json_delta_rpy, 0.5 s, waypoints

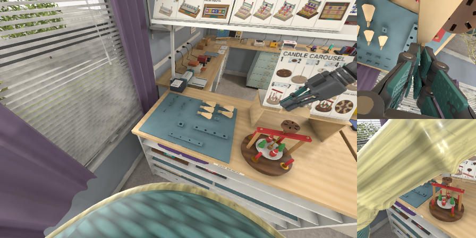R 675 -239 324, -4 51 -86, -99 -10 -1, 4. Camera 125 29 661, 64 26 -72, 38 -93 0

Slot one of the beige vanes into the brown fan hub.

{"arm": {"position": {"x": -32.9, "y": -70.7, "z": -12.0}, "rotation": {"roll": -0.8, "pitch": 0.2, "yaw": 1.6}, "grip": 0.00}}
